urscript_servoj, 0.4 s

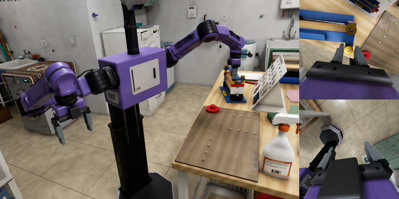R joints 114 118 96 132 -5 -163 90, 258 -460 270, 0 0 -100, 0 -100 0, 94. L joints 124 0 -73 106 81 -79 143, 321 588 190, 0 0 -100, 56 -83 0, 33. Torso joints 803. Base. Camera 908 -674 661, -68 60 -42, 69 72 -9
servoj([1.9918, 2.0553, 1.6814, 2.3097, -0.0906, -2.8527, 1.5789]) # right
rq_move(0) # right
servoj([2.1704, -0.0077, -1.2667, 1.8456, 1.4206, -1.3860, 2.4984]) # left
rq_move(165) # left
set_torso([0.803])
set_base([0.000, 0.000, 0.0000])

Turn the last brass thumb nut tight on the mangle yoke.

servoj([1.9932, 2.0553, 1.6790, 2.3082, -0.0918, -2.8530, 1.5777]) # right
servoj([2.1714, -0.0106, -1.2662, 1.8494, 1.4177, -1.3818, 2.4634]) # left
rq_move(211) # left
set_base([0.000, 0.000, 0.0003])
